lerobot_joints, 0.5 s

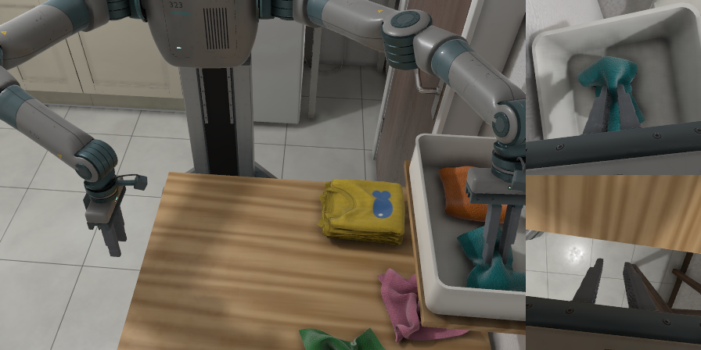R joints 100 31 -115 97 90 -67 -21, 653 -171 137, 10 0 -99, 99 -7 10, 37. L joints 107 37 -112 23 110 -77 -21, 828 601 364, 35 3 -94, -8 -99 -6, 15. Torso joints 725. Base. Camera 1388 198 1184, -68 -2 -74, -2 100 -1
{"right_j1.pos": 99.8, "right_j2.pos": 31.4, "right_j3.pos": -114.9, "right_j4.pos": 97.4, "right_j5.pos": 90.1, "right_j6.pos": -67.1, "right_j7.pos": -20.9, "right_grip.pos": 29, "left_j1.pos": 107.2, "left_j2.pos": 37.1, "left_j3.pos": -112.4, "left_j4.pos": 23.4, "left_j5.pos": 110.0, "left_j6.pos": -77.2, "left_j7.pos": -20.7, "left_grip.pos": 11, "t1.pos": 725.0, "forward.pos": 0.0, "left.pos": 0.0, "turn_left.pos": 0.0}

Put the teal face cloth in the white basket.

{"right_j1.pos": 99.8, "right_j2.pos": 31.4, "right_j3.pos": -114.9, "right_j4.pos": 97.3, "right_j5.pos": 90.2, "right_j6.pos": -67.1, "right_j7.pos": -20.9, "right_grip.pos": 29, "left_j1.pos": 106.1, "left_j2.pos": 39.8, "left_j3.pos": -111.5, "left_j4.pos": 27.8, "left_j5.pos": 109.8, "left_j6.pos": -75.4, "left_j7.pos": -18.2, "left_grip.pos": 7, "t1.pos": 725.0, "forward.pos": 0.0, "left.pos": 0.0, "turn_left.pos": 0.0}
